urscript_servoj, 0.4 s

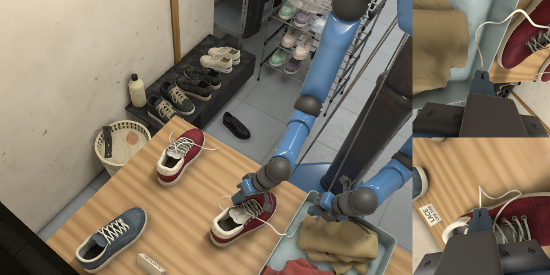R joints -28 25 78 -26 -86 126, 622 -42 909, 43 -27 -86, -87 11 -47, 2. L joints 4 -3 117 28 -105 32, 439 141 921, 16 -44 -89, 41 -78 46, 2. Torso joints 720. Base. Camera 1045 342 2039, -35 -47 -81, -82 57 2
servoj([-0.4813, 0.4278, 1.3611, -0.4527, -1.5021, 2.2001]) # right
rq_move(248) # right
servoj([0.0720, -0.0449, 2.0448, 0.4821, -1.8293, 0.5633]) # left
rq_move(250) # left
set_torso([0.720])
set_base([0.000, 0.000, 0.0000])

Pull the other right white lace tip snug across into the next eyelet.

servoj([-0.4813, 0.4290, 1.3580, -0.4529, -1.5009, 2.2009]) # right
rq_move(221) # right
rq_move(255) # left
